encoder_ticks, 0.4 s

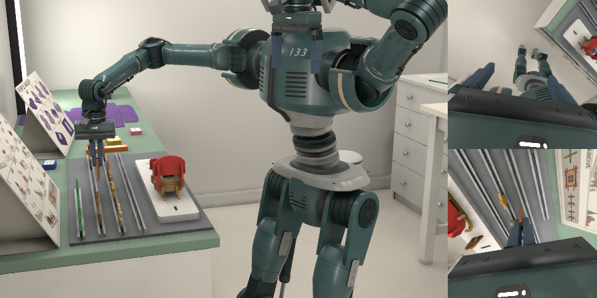R joints 94 66 -107 91 -89 76 -35, 467 -396 117, 0 0 -100, 87 -50 0, 6. L joints 136 49 -82 126 -40 104 -95, 237 166 431, 0 0 -100, 0 -100 0, 110. Torso joints 479. Base. Camera 1205 1122 620, -60 -75 -27, -78 62 -1
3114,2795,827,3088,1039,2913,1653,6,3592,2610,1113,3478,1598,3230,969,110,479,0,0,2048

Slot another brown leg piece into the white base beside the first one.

3139,3017,846,3357,988,2972,2186,0,3592,2610,1113,3478,1598,3230,969,110,479,0,0,2048
